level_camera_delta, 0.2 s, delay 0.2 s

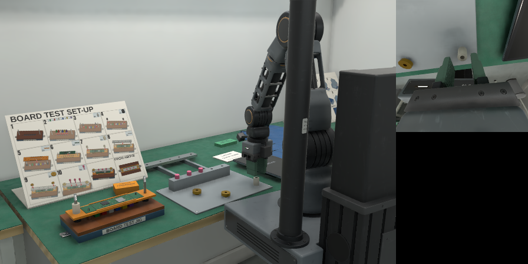R 196 463 1283, 0 100 -1, 78 0 62, 34. Base. Camera 1322, 0 25 97, 100 1 0

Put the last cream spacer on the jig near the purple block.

R501507501501500500500 B500500500
